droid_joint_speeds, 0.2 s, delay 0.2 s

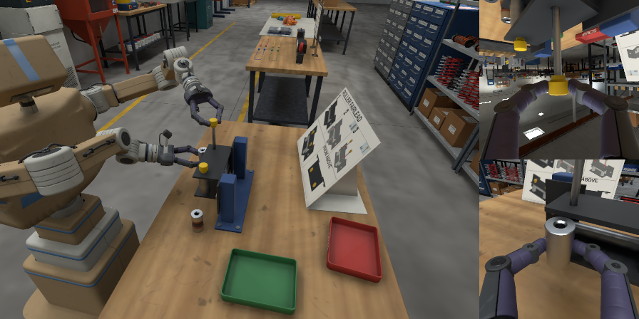R joints 110 -5 -101 94 -47 -59 -122, 548 105 102, 89 41 -23, 42 -91 2, 27, tips 0 -22 145, 0 22 146. L joints 108 36 -62 87 -60 0 9, 588 112 242, 63 -67 -41, 73 68 1, 19, tips 0 17 145, 0 -18 146. Torso joints 322. Base. Camera 816 -610 627, -16 80 -57, 98 21 3

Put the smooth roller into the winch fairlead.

[0.04, 0.01, -0.04, -0.20, 0.17, 0.24, -0.14, 0.90, 0.000, 0.000, 0.000, 0.000, 0.000, 0.000, 0.00, 0.00, 0.00, 0.00, 0.00, 0.00, 0.00, 0.97, 0.000, 0.000, 0.000, 0.000, 0.000, 0.000, 0.000, 0.000, 0.000, 0.00]
